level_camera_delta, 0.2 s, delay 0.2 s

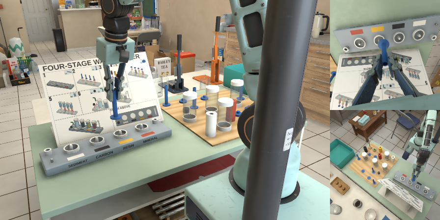R -172 287 809, -17 97 19, -76 0 -65, 14. Base. Camera 483, -1 39 92, 100 2 0

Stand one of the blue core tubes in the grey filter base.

R411520454500484500493 B500500500
